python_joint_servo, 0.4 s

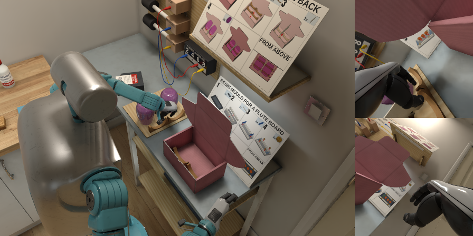R joints -19 48 3 121 11 -1 33, 465 -299 136, 72 27 -64, 61 22 77, 32, tips 15 23 124, 21 70 125, 4 70 125. L joints 45 44 -58 118 15 -94 60, 472 248 59, -3 24 -97, -99 -15 0, 19, tips 15 -23 124, 15 -70 125, 6 -44 74. Torso joints 307. Base. Camera 43 -693 1204, 31 59 -74, 90 -44 2
right.servo_j([-0.339, 0.840, 0.058, 2.110, 0.191, -0.010, 0.577])
right.gripper.move(0.032)
right.move_thumb(0.015, 0.023, 0.124)
right.move_index(0.021, 0.070, 0.125)
right.move_middle(0.004, 0.070, 0.125)
left.servo_j([0.778, 0.773, -1.017, 2.066, 0.268, -1.645, 1.056])
left.gripper.move(0.019)
left.move_thumb(0.015, -0.023, 0.124)
left.move_index(0.015, -0.070, 0.125)
left.move_middle(0.006, -0.044, 0.074)
torso.move(0.307)
base.move(0.000, 0.000, 0.000)

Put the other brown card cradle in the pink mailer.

right.move_index(0.021, 0.070, 0.126)
left.servo_j([0.765, 0.770, -1.024, 2.051, 0.251, -1.625, 1.062])
left.gripper.move(0.017)
left.move_thumb(0.015, -0.026, 0.124)
left.move_index(0.015, -0.068, 0.125)
